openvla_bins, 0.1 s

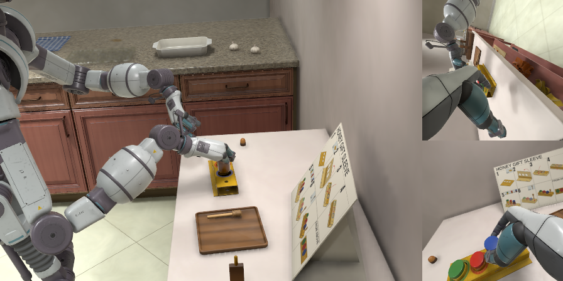R 43 59 1765, 37 32 87, 89 16 -44, 23, tips 21 26 153, 23 82 154, 9 55 78. L -59 -38 2011, 71 60 36, 2 -53 85, 74, tips 21 6 153, 22 -122 154, 9 -54 93. Camera 1815, -7 -89 -45

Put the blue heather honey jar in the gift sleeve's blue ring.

128 129 127 128 128 128 15 128 128 128 128 128 128 128 128 128 128 128 128 128 128 128 159 128 128 128 128 128 128 128 128 128
